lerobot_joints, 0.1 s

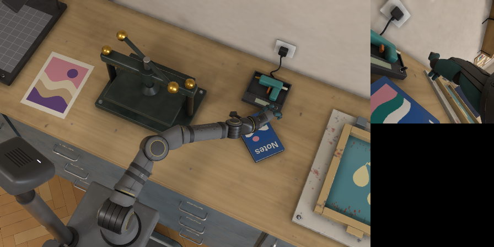R joints -3 76 -63 60 -60 -11 120, 688 -349 944, 41 -36 -84, 64 -55 54, 0, tips 44 74 61, 18 61 105, 3 61 105. Torso joints 536. Camera -242 -388 2645, 40 18 -90, 42 -91 1
{"j1.pos": -2.7, "j2.pos": 75.6, "j3.pos": -63.4, "j4.pos": 59.9, "j5.pos": -60.0, "j6.pos": -10.7, "j7.pos": 120.3, "grip.pos": 0, "thumb_x.pos": 44.5, "thumb_y.pos": 73.9, "thumb_z.pos": 60.9, "index_x.pos": 17.7, "index_y.pos": 61.3, "index_z.pos": 105.0, "middle_x.pos": 3.5, "middle_y.pos": 61.4, "middle_z.pos": 105.4, "t1.pos": 536.5}

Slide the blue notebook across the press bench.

{"j1.pos": -2.7, "j2.pos": 75.7, "j3.pos": -63.4, "j4.pos": 60.0, "j5.pos": -59.7, "j6.pos": -10.7, "j7.pos": 120.2, "grip.pos": 1, "thumb_x.pos": 45.1, "thumb_y.pos": 73.9, "thumb_z.pos": 61.3, "index_x.pos": 17.7, "index_y.pos": 61.3, "index_z.pos": 104.9, "middle_x.pos": 3.4, "middle_y.pos": 61.4, "middle_z.pos": 105.4, "t1.pos": 536.5}
